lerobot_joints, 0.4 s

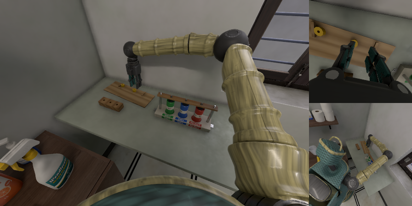R joints 109 25 67 84 -71 -78 -83, 842 -55 980, -1 0 -100, -68 -73 1, 40. Torso joints 611. Base. Head -13 44. Camera 131 -19 1464, 70 -17 -69, -23 -97 0
{"j1.pos": 108.7, "j2.pos": 25.2, "j3.pos": 67.2, "j4.pos": 83.9, "j5.pos": -71.0, "j6.pos": -78.4, "j7.pos": -83.5, "grip.pos": 36, "t1.pos": 610.6, "forward.pos": 0.0, "left.pos": 0.0, "turn_left.pos": 0.0, "pan.pos": -13.4, "tilt.pos": 43.5}

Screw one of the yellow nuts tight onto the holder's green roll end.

{"j1.pos": 106.7, "j2.pos": 22.9, "j3.pos": 67.4, "j4.pos": 80.3, "j5.pos": -71.9, "j6.pos": -77.3, "j7.pos": -88.8, "grip.pos": 36, "t1.pos": 610.5, "forward.pos": 0.0, "left.pos": 0.0, "turn_left.pos": 0.0, "pan.pos": -13.4, "tilt.pos": 43.5}
